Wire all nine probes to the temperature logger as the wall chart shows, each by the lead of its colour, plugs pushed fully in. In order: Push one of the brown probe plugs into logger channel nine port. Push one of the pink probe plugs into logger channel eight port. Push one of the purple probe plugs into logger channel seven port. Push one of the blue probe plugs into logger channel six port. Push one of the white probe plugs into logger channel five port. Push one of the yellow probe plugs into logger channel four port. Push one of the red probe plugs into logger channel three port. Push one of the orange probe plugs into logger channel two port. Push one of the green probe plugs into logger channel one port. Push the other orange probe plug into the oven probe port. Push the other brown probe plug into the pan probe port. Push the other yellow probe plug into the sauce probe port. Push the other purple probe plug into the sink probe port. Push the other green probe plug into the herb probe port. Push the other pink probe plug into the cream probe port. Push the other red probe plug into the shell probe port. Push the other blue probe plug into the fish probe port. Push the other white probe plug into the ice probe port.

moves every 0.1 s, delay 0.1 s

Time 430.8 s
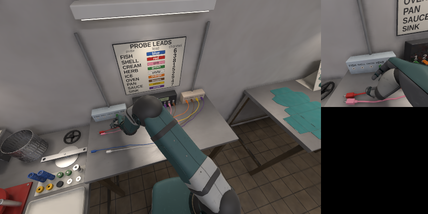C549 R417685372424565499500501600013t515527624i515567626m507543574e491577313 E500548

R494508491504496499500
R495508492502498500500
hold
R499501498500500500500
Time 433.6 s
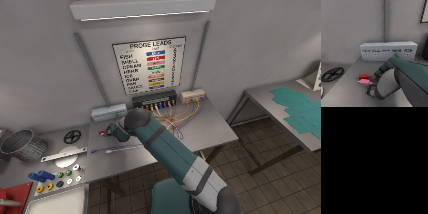C549 R404700365429570492488499599013t516527624i515566625m507543574e482590312 E500548

R493502501
R494502499500499500500t500511497i502489497m500500499
R495502498t501523493i503477492m500500497
R496502497t502531488i505470487
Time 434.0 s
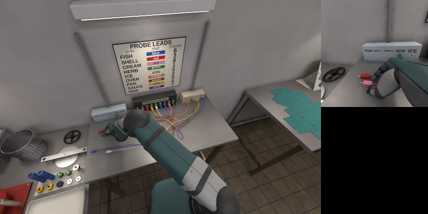C549 R401700365430571491486499599004t517532623i517560624m507543573e482592311 E500548

R497501497500499500500t501522491i503480491m500500497
R498501498t500515495i502486495m500500497
Rt499508498i498491497m500500497
Rt501509497i495489496m500500497
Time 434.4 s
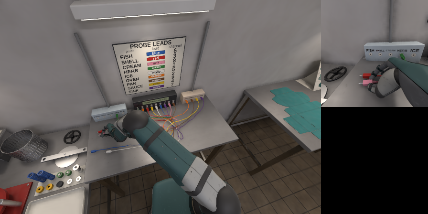C549 R400700364430571490485499599000t516537622i523558624m507543569e481592311 E500548

R500502500t502517493i502479491m500500497
Rt503523490i505475488m500500497
Rt503526489i505473487m500500497
Rm500501498
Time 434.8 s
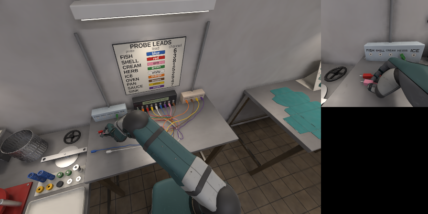C549 R400700364430571490485499599000t517536622i516558624m507543565e481592311 E500548

Rt503526488m500501498
Ri505473486m500501499
hold
R500496500
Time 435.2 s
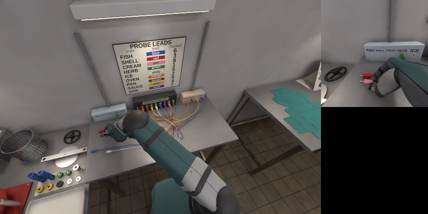C549 R400700364430571490485499599000t517537623i516558624m507545563e481592311 E500548

R501487500499501500500
R501480501497503502500t502523490i505475488
R502481502493505504500t501516494i503482493m500501499
R503486502490508505500t500509497i502489496
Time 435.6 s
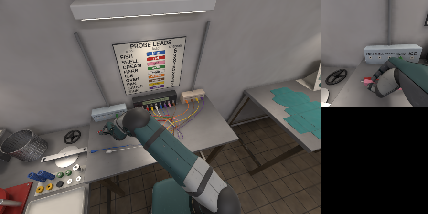C549 R400694364428569490488503599000t517536623i516558624m507545563e482588310 E500548

R503489502488509505500
R503490502488510506500
R503491502488510506500
R504492502488511506500
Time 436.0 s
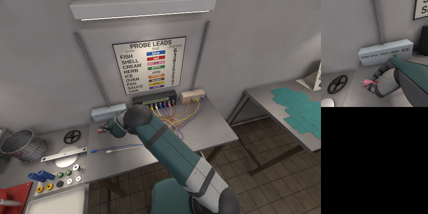C549 R401689365421560489502520598001t516535623i516558624m507546562e484583309 E500548

R504492503488511506500
R504493503488511506500
R504495503488511506500
R504496503488511505500
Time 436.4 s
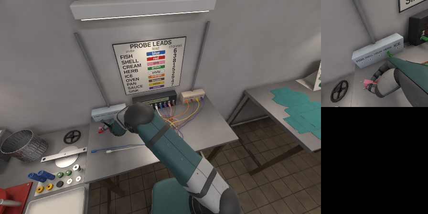C549 R403686366414551493515539591002t516535623i516558624m507546562e485580309 E500548

R504496503488511505500
R505497503488512506500
R505498503488512506500
R505499503489512505500
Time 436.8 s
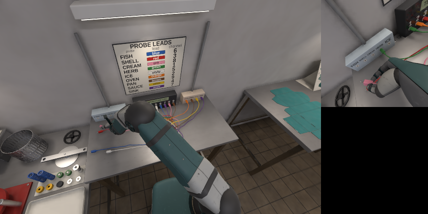C549 R404684368410543500526556578002t516535623i516558624m507546562e486578308 E500548

R506499504489512505500
R506500504489512505500
R506502504489512505500
R506503505489513505500
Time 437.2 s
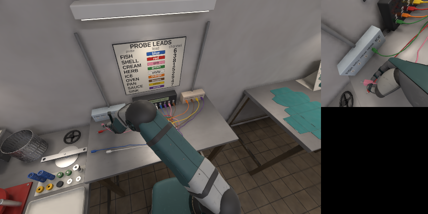C549 R406684369407536510534571562002t516535623i516558624m507546562e487577308 E500548

R506503505489513505500
R506504504490513505500
R506504504490513505500
R506504504490513505500
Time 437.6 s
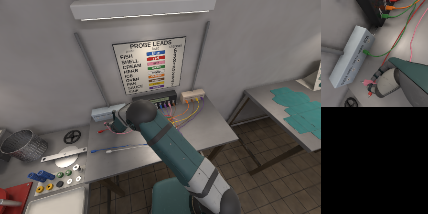C549 R409685372408531523538582541002t516535623i516558624m507546562e487578309 E500548

R505504504490513505500
R504505504489513504500
R504506503489513504500
R503507505490513504500
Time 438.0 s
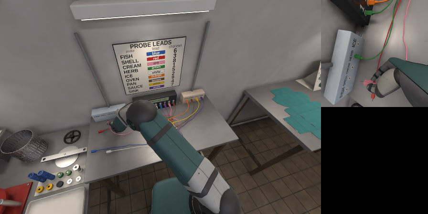C549 R411687374411530535539589522002t516535623i516558624m507546562e487578310 E500548

R502508508491513504500
R499508514493511503500
R496507520496508502500
R495507522498504501500
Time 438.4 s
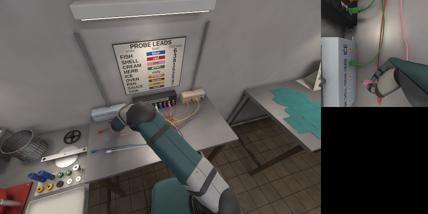C549 R411691379418531548536593502002t516535623i516558624m507546562e487582311 E500548

R496505519500502500500
R497502511
R499500504
hold
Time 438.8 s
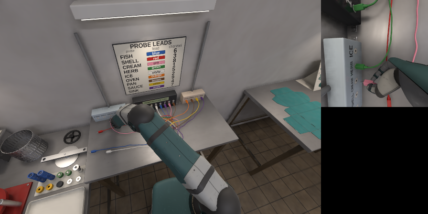C549 R409693386419531550535594500002t516535623i516558624m507546562e486588314 E500548

hold
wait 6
R500500502500501501500
R500500503501502502500
R500500503501501502500
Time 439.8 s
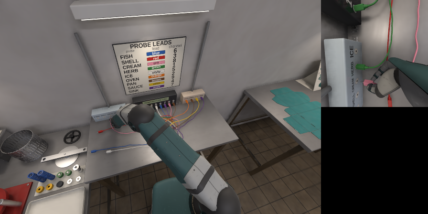C549 R409693387419530551535594500002t516535623i516558624m507546562e486588314 E500548

R500500503501501502500
R500500504
R499500504
R499499505
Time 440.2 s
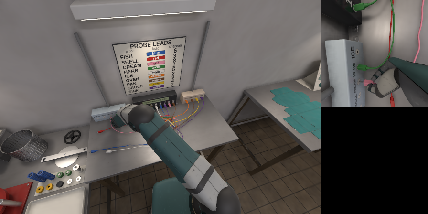C549 R409693388419527552532595501002t516535623i516558624m507546562e486589315 E500548

R499499505
R499500505500500499500
R499500505
R499499504t501513496i502487496
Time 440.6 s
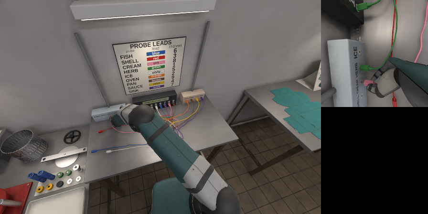C549 R409693390419528552533594501001t516535623i516558624m507546562e486590316 E500548

Rt502516495i503484494
Rt502519493i503480492
Rt503522491i504477490
Rt503525489i505474488
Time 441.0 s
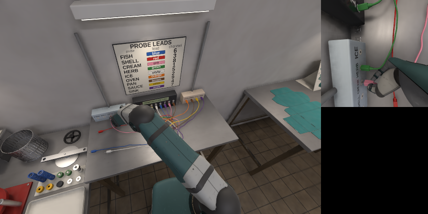C549 R409693391419528552533594501001t515536623i516558624m507546562e486591316 E500548

Rt504528487i506471486
R498498503i506471485
R497497505t504529487
R496497507
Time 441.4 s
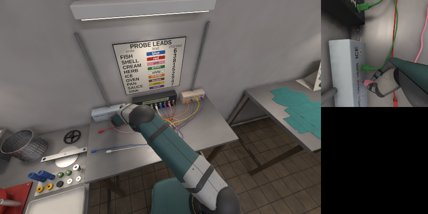C549 R408692391419528552533594501000t515537623i516558625m507546562e486591316 E500548

R497497507
R496496508
R496497509
R496498509501500500500
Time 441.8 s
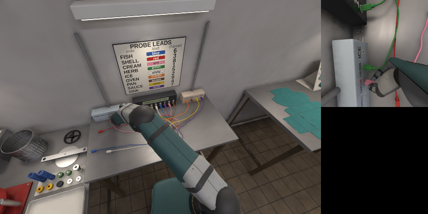C549 R408692393420529552534594500000t513537623i516558625m507546562e486592317 E500548

R495497508
R495497507
hold
hold
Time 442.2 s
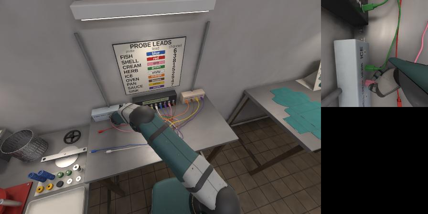C549 R408692394420529552534594500000t512538623i516559625m507546562e486593317 E500548

R498499503i506470485m500500501
R500500501t506520492i504477490m500499503
R500500500t504504499i501493498m500497505
Rt503493501i498505500m499499507
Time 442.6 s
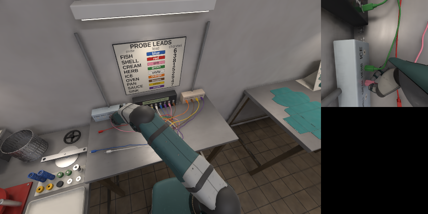C549 R408692393420529552534594501000t512537623i517558625m507545564e486592317 E500548

Rt502492501i498507500m499500506
Rt503492501i499507500m500500504
Rt501496501i499505501m500500502
Rm500500502
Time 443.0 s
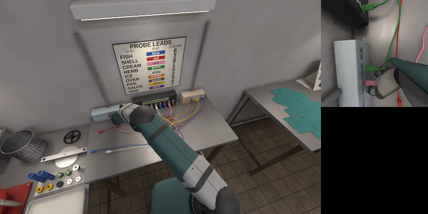C549 R408692394420528552534594501011t515529624i515565625m506544571e486592317 E500548

Rt500501500m500500502
R499499499i500499500m500500502
Rm500500502
R500500500i500498500
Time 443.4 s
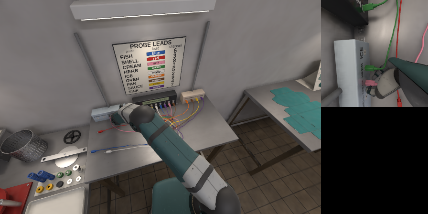C549 R408692393420528552534594501011t515529624i515567626m506543573e486592317 E500548

Ri500498500
Ri500498500
hold
R503498497501499500500t500498500i500501499
R510494492502498499500
R513491490504495498500i500502499
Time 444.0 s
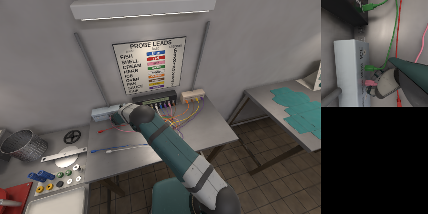C549 R408692393419528552534594502010t515529624i515565626m506543574e486591316 E500548

R510490491506492496500i500502500
R505491494508489495500
R503491495509487494500
R503489495510487494500
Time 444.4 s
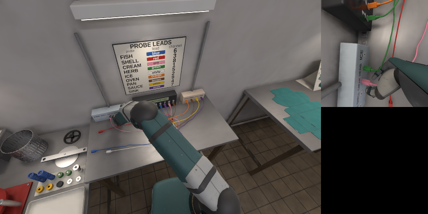C549 R412688389415528545538592514013t515527624i515567625m506544574e489585315 E500548

R504488494510487494500
R503488494511487494500
R503489495511487494500i500498500
R503490495510488494500
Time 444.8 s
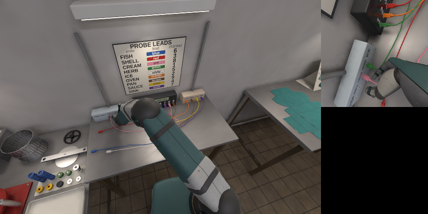C549 R413683386410530532540584536013t515527624i515568625m506544574e490580314 E500548

R502490495510488494500
R502490495511488494500
R501491495511488494500
R501493494511488493500
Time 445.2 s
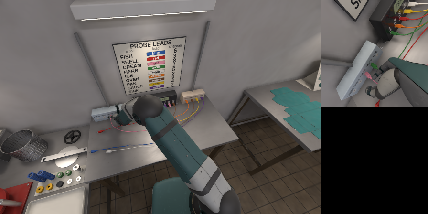C549 R414679383408534520539573557013t515527624i515567625m506543574e492576313 E500548

R500494495511488493500
R500496495511488493500
R499497495511488493500
R498498496511489493500
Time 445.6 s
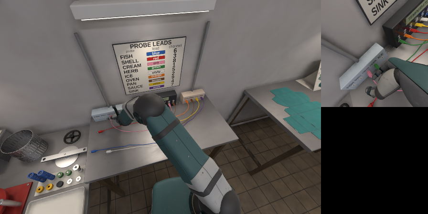C549 R415677381409541509534557575013t515527624i515567625m506543574e493573312 E500548

R497500496511489493500
R497503496511489493500
R496505496512489493500
R495507497512489493500
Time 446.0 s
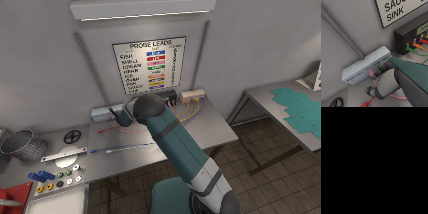C549 R414677379413550501525540588013t515527624i515567625m506543574e493573312 E500548

R495509497511489493500
R495510497511489493500
R495510497512489493500
R495509496511490493500
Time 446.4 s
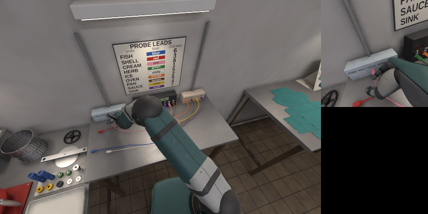C549 R412681377420560497512521597013t515527624i515567625m506543574e491577312 E500548

R495508496510490494500
R495508497510492495500
R495508497508493495500
R495508497505495496500
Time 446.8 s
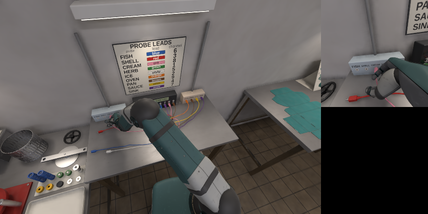C549 R410685376426568496499505600013t515527624i515567625m506543574e489580313 E500548

R495510496503497498500
R496508497
hold
hold
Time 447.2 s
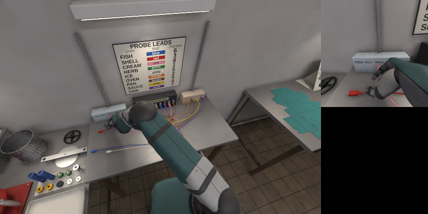C549 R408689375429571495493499600013t515527624i515567625m506543574e488583313 E500548

hold
R500500500500500500500
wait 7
R501500500
hold
hold
hold
R493505497500499500500
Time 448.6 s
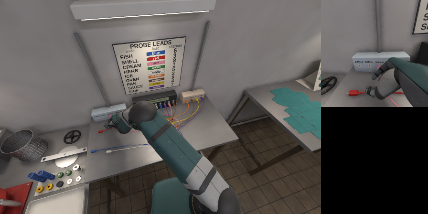C549 R408689374429570496493499600013t515527624i515567625m506543574e487584313 E500548

R485511494500498500500
R480515492500497500500
R480515492500497500500
R482514493500497500500
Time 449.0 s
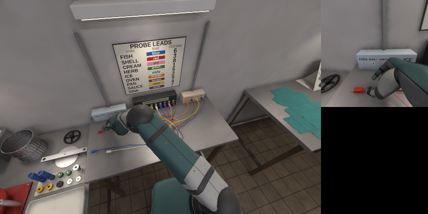C549 R402694372429570493490499599013t515527624i515567625m506543574e484588313 E500548

R484513494500497500500
R488511495
R492508496500499500500
R496504498
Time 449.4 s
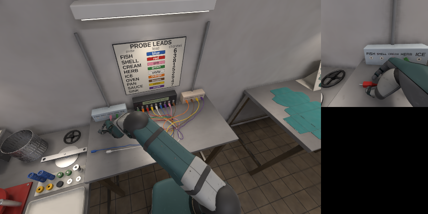C549 R395700369430571491486500599013t515527624i515567625m506543574e481595312 E500548

Rt499499500
R500503499500500500500
Rt499504500i500496500
hold
R500503500t499504500i500496500
